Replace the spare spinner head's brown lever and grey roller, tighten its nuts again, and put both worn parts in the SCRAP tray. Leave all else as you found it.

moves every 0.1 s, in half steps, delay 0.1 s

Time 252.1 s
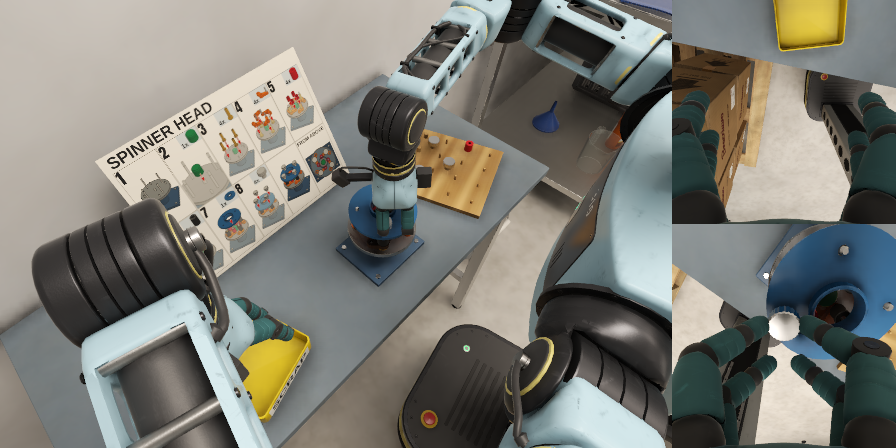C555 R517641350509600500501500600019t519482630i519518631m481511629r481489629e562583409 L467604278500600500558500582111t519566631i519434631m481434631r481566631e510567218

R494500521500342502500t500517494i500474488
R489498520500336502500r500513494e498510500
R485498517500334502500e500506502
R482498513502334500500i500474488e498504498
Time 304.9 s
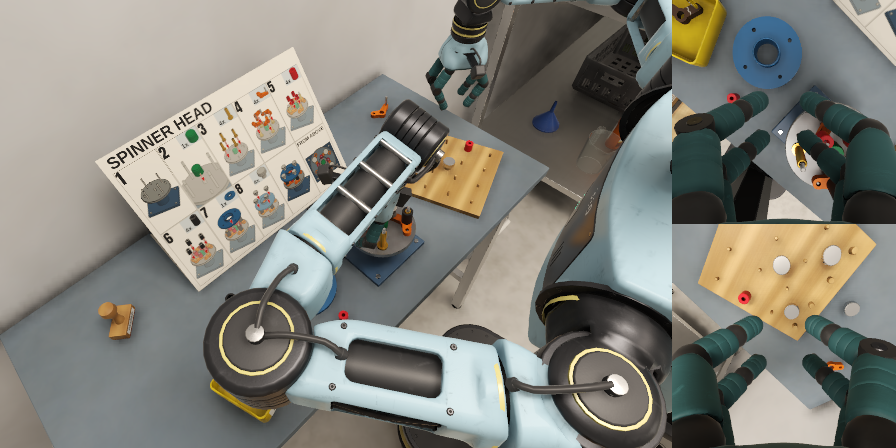C555 R552639424500600500401500487032t519476631i519524631m481524631r481477631e628592433 L500640349462593501505501600023t518520632i519480631m481480631r481520631e479591280

L584486599502474522500e591410651
L563492572501480516500e578444608
L538496542e549474562
L520498519
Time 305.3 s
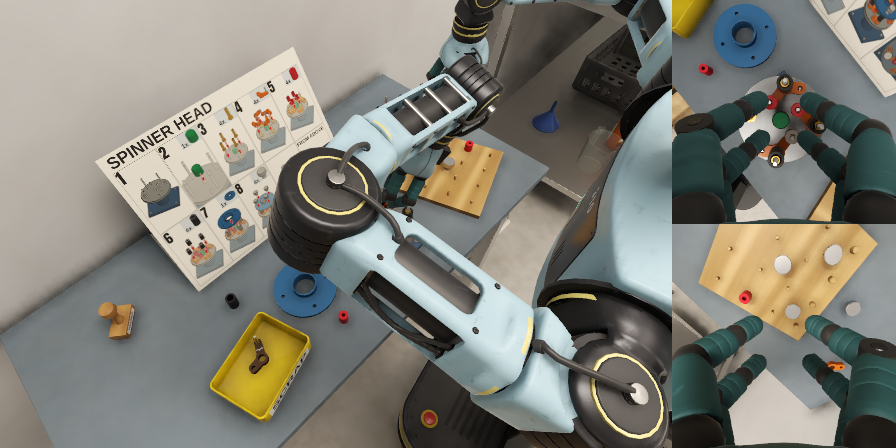C555 R552639424500600500401500487032t519476631i519524631m481524631r481477631e628591433 L514637365451587494490501599023t518520631i519480631m481480631r481520631e494575309

hold
hold
hold
hold
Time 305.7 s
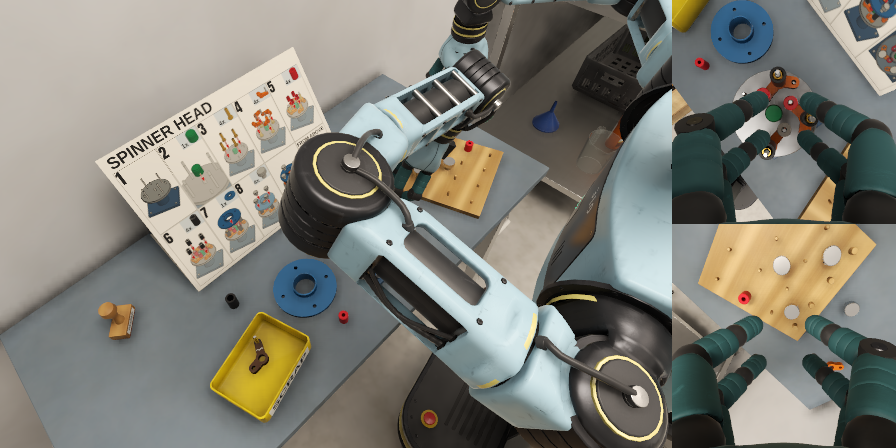C555 R552639424500600500401500487032t519476631i519524631m481524631r481477631e628591433 L515637366451587494489500599023t518520631i519480631m481480631r481520631e495574310

L500504498
L497512496
L497528496
L497544496502500500500
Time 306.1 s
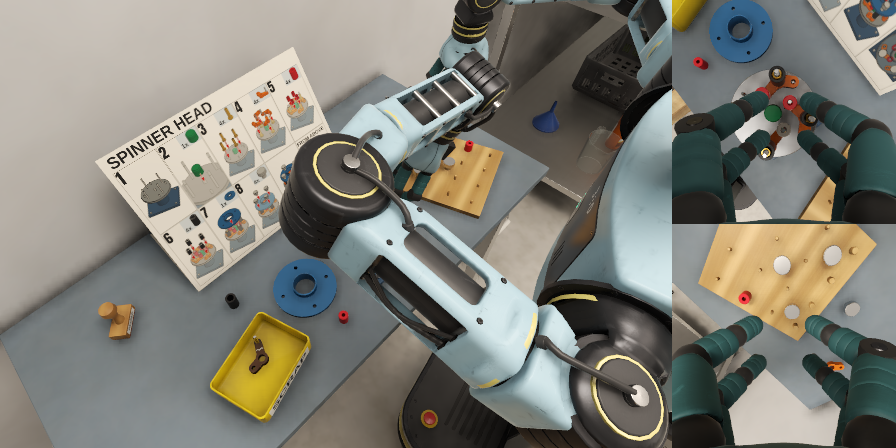C555 R552639424500600500401500487032t519476631i519524631m481524631r481477631e628591433 L514639366451587494489500599023t518520631i519480631m481480631r481520631e495575310

L497560496
L499566496
L499556496
L502540498
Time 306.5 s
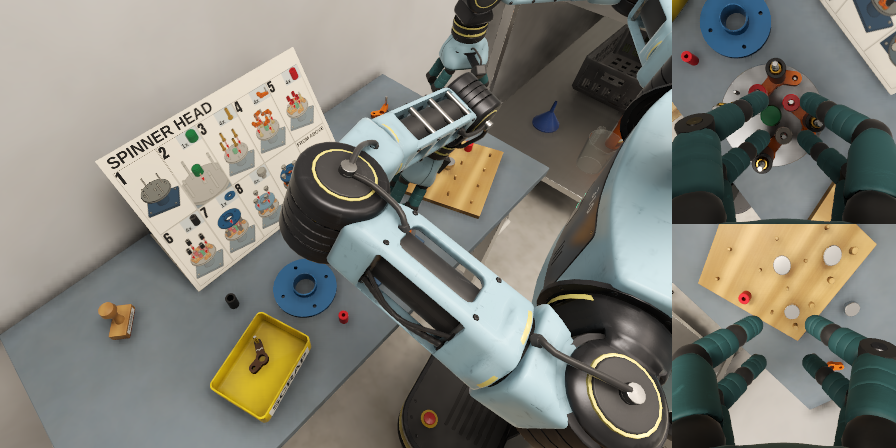C555 R552639424500600500401500487032t519476631i519524631m481524631r481477631e628591433 L514648366451587495489500599023t518520631i519480631m481480631r481520631e494579311

L502522498
hold
hold
hold
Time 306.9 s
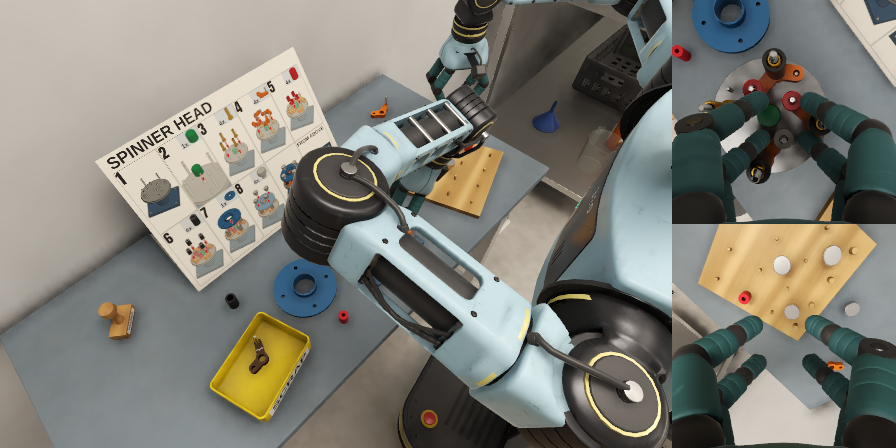C555 R552639424500600500401500487032t519476631i519524631m481524631r481477631e628591433 L514651366451587495489500599023t518520631i519480631m481480631r481520631e494581312

hold
hold
L499498496
hold
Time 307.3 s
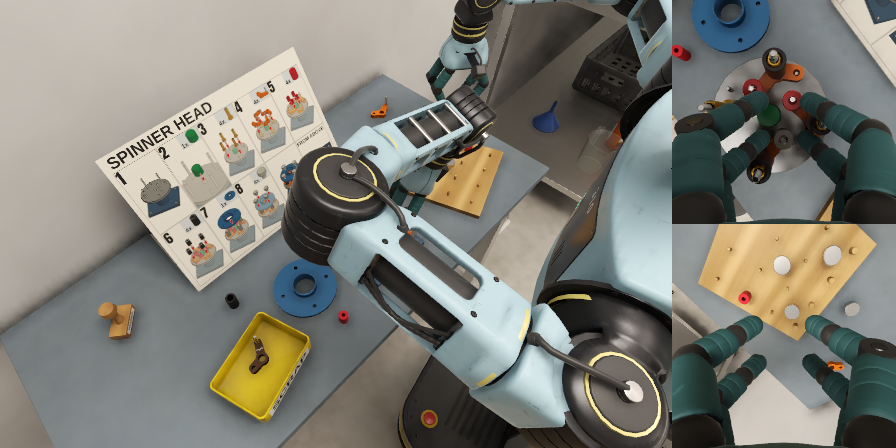C555 R552639424500600500401500487032t519476631i519524631m481524631r481477631e628591433 L514651366451587495489500599023t518520631i519480631m481480631r481520631e494581312

hold
L499500496
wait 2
Lt500496500i500505500m500505500r500495500
hold
Lt500496500i500505500r500495500
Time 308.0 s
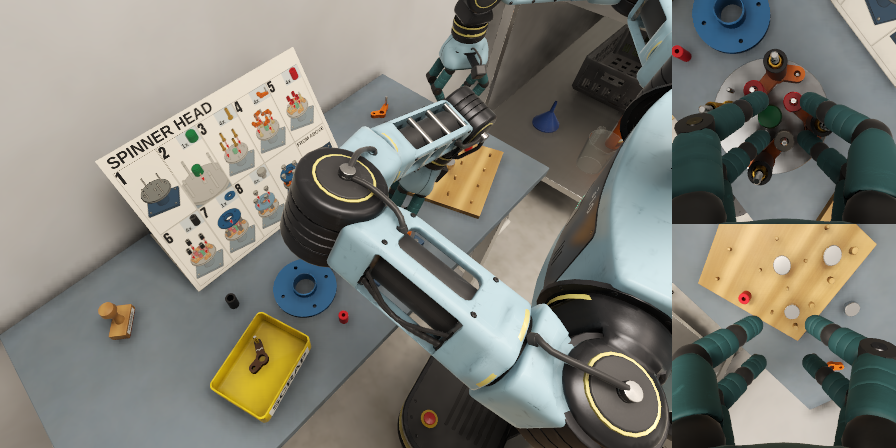C555 R552639424500600500401500487032t519476631i519524631m481524631r481477631e628591433 L514651365451587495489500599020t518518631i519482631m481482631r481518631e494581312

Lt500496500i500505500m500505500r500495500
Lt500496500i500505500m500502500r500497500
Lt500496501i500505500m500499500r500500499
Lt500496501i500505500m500499500
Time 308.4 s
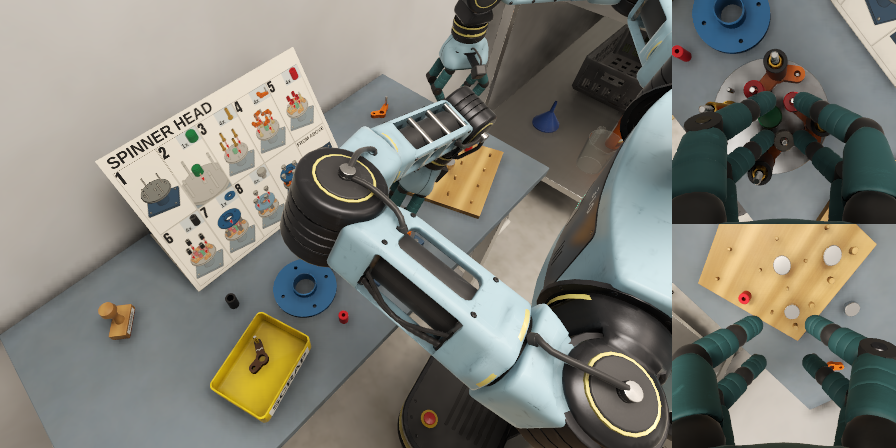C555 R552639424500600500401500487032t519476631i519524631m481524631r481477631e628591433 L514651365451587495489500599009t518513631i519488631m481484631r481515632e494581312

Lt500496501i500505500
Lt500494500i500505500
Lt500494500i500505500r500501501
Lt500497498i500504498m500506498r500496499
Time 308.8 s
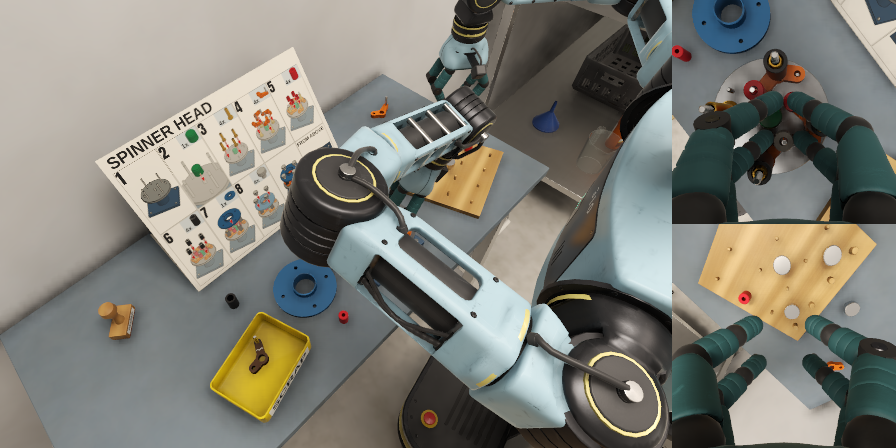C555 R552639424500600500401500487032t519476631i519524631m481524631r481477631e628591433 L514651365451587495489500599001t518509632i519492631m481483631r481516631e494581312

Lt500492496i500512494m500515495r500487496
Lt500496498i500506497m500508498r500493498
hold
L502494498
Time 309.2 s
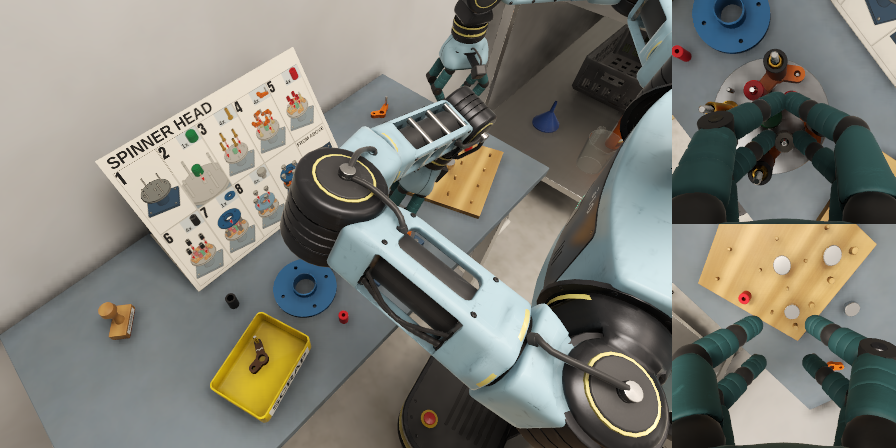C555 R552639424500600500401500487032t519476631i519524631m481524631r481477631e628591433 L514651365451587495489500599000t518507631i519494631m481486631r481515631e494581312

L502486498m500507498
L502470498
L499454496t500497498i500504498
L499438496
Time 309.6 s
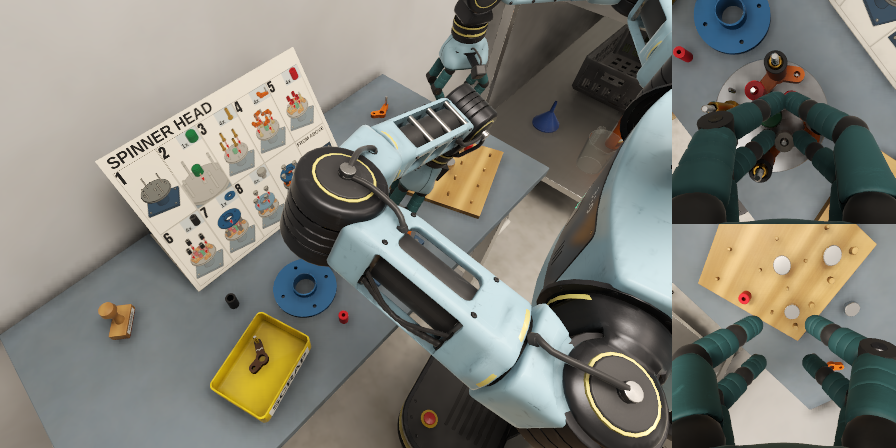C555 R552639424500600500401500487032t519476631i519524631m481524631r481477631e628591433 L514649365451587495489500599000t518507631i519494631m481486631r481515631e494579311

L497430494
L483434485500504500500
L463446472500508500500t500498499
L432472449500516500500
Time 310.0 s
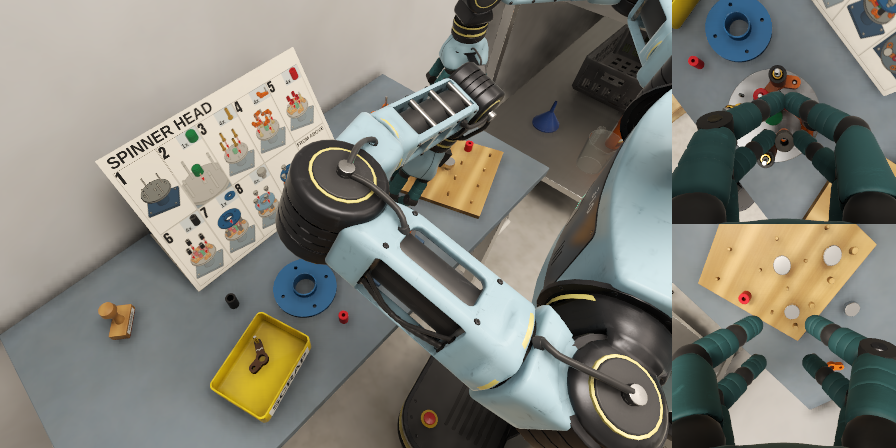C555 R552639424500600500401500487032t519476631i519524631m481524631r481477631e628591433 L513639365451587496490499600000t518507631i519494631m481486631r481515631e492574307

L404494427500524500500
L386516404498530500500
L378532391498532500500
L380542383498534500500
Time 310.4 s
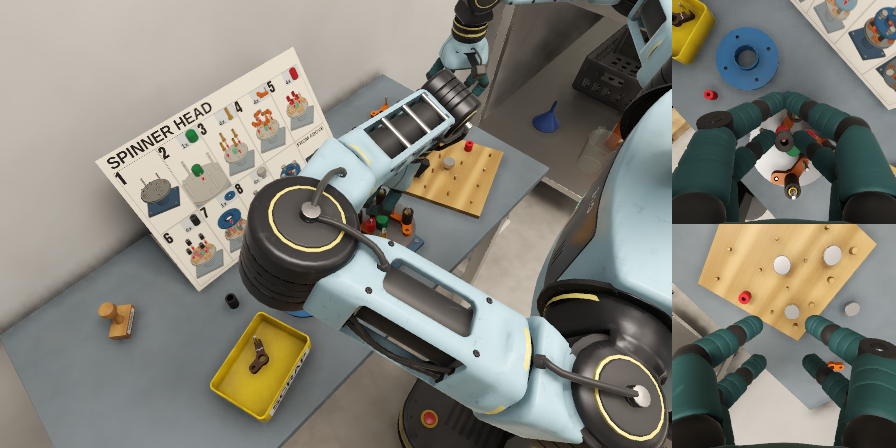C555 R552639424500600500401500487032t519476631i519524631m481524631r481477631e628591433 L498638354451587502503499600000t518507631i519494631m481486631r481515631e483574287

L385550378500534500500e477532309
L392552370500534502500e498540301
L400554365500534502500e522548297
L407556360500534500500i500503498
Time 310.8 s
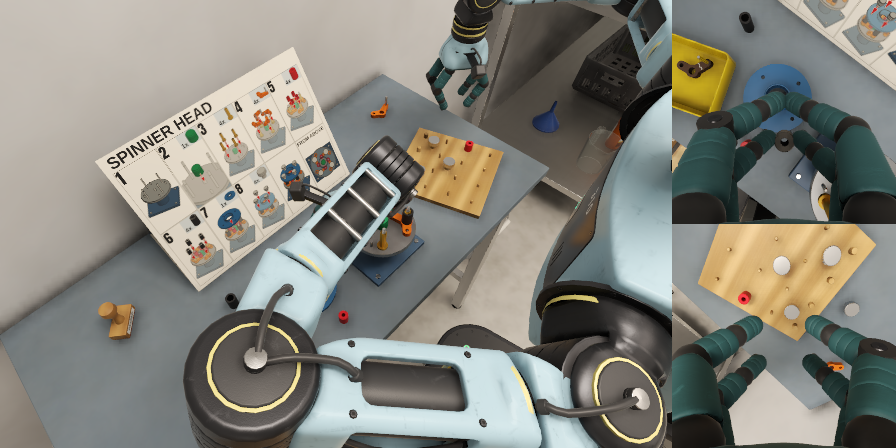C555 R552639424500600500401500487032t519476631i519524631m481524631r481477631e628591433 L482644339452587510519499598000t518507631i519494631m481486631r481515631e480578264

L414556357500534500500
L424556355500532500500
L433552361500530502500
L449542383498524502500
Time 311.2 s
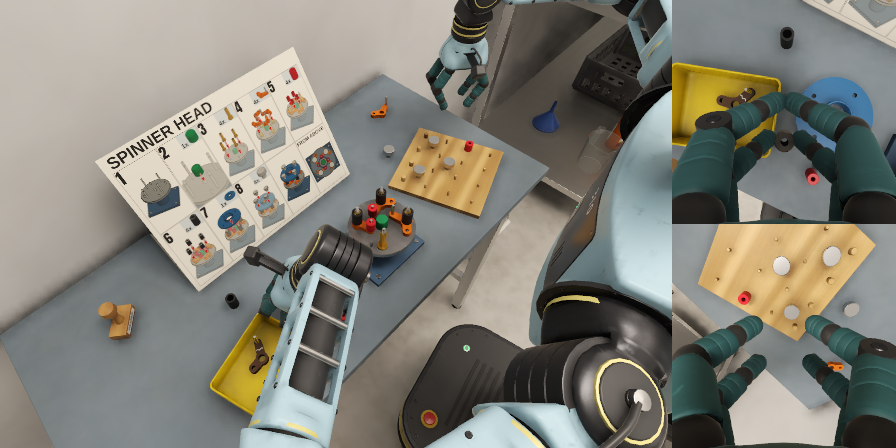C555 R552638424500600500401500487032t519476631i519524631m481524631r481477631e628591433 L466654315456587520539499592000t518507631i519494630m481486631r481515631e493592226

L464530411498518502500
L481518447498512502500
L489508473t500498499
hold
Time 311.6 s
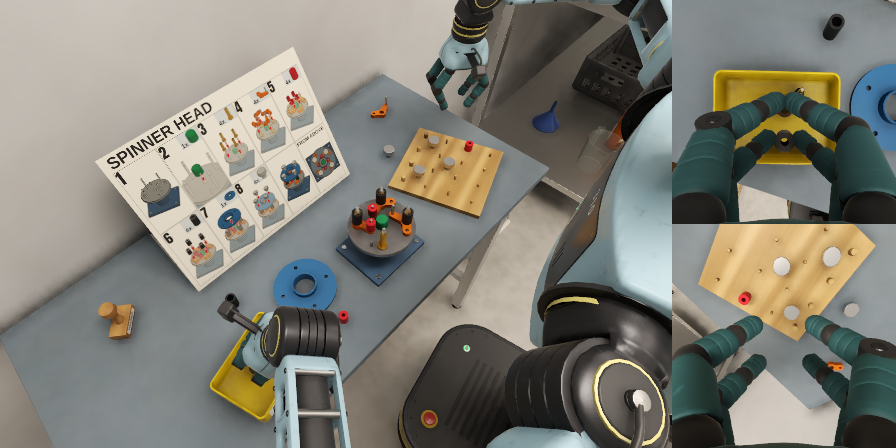C555 R552638424500600500401500487032t519476631i519524631m481524631r481477631e628591433 L460659302457587524548499588000t518507631i519494630m481486631r481515631e503597216

L499500496
hold
hold
hold
hold
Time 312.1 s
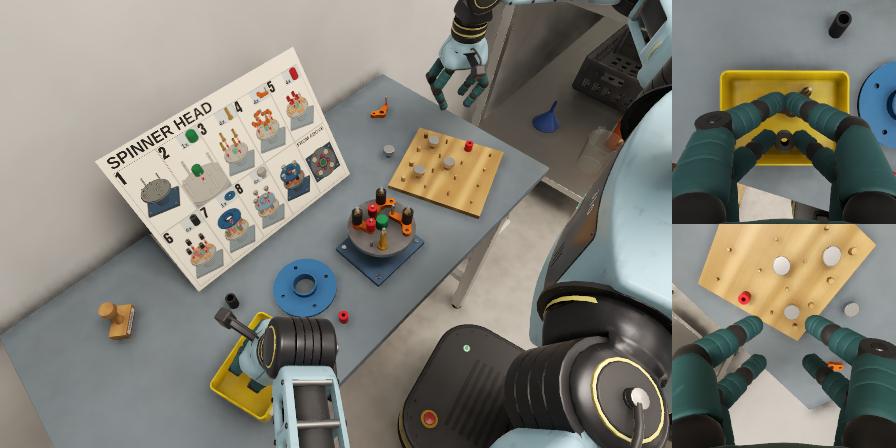C555 R552638424500600500401500487032t519476631i519524631m481524631r481477631e628591433 L460659301457587524548500587000t518507630i519494630m481486631r481515631e504597215

L502498502
hold
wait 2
L502504498
L500512498
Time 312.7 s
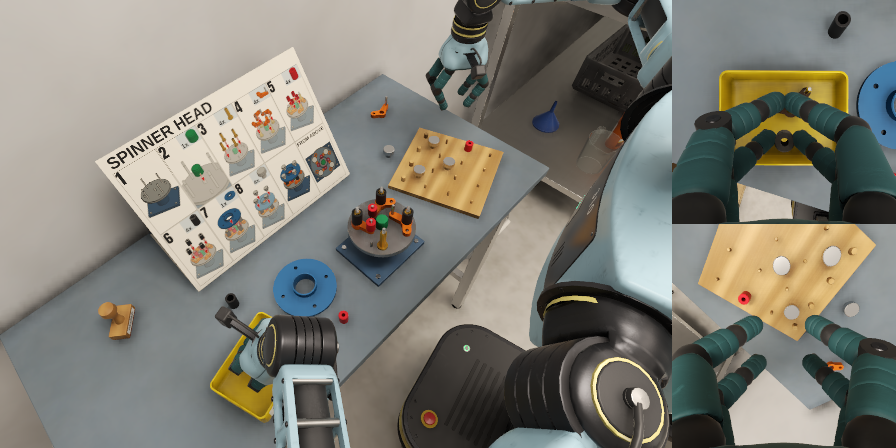C555 R552638424500600500401500487032t519476631i519524631m481524631r481477631e628591433 L460659301457587524548500587000t518507630i519494630m481486631r481515631e504597215

L499530496
L497546496
L499562496
L499568496
